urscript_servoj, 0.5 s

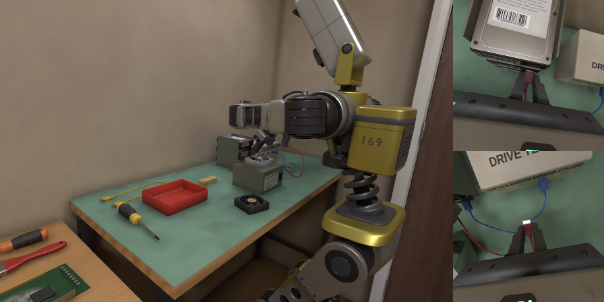R joints 96 74 -96 115 -93 82 38, 413 -324 937, 16 2 -99, 7 -100 -1, 17. L joints 84 -16 -93 71 -129 88 92, 472 -158 911, 55 4 -84, 6 -100 0, 17. Torso joints 380. Base. Camera -234 774 1184, 67 -70 -23, -71 -70 5
servoj([1.6842, 1.2876, -1.6727, 2.0090, -1.6316, 1.4343, 0.6602]) # right
rq_move(216) # right
servoj([1.4584, -0.2814, -1.6195, 1.2410, -2.2454, 1.5429, 1.6116]) # left
rq_move(216) # left
set_torso([0.380])
set_base([0.000, 0.000, 0.0000])

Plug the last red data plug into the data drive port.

rq_move(255) # right
servoj([1.4595, -0.2818, -1.6194, 1.2464, -2.2522, 1.5500, 1.6182]) # left
rq_move(255) # left
set_base([0.001, 0.000, 0.0002])
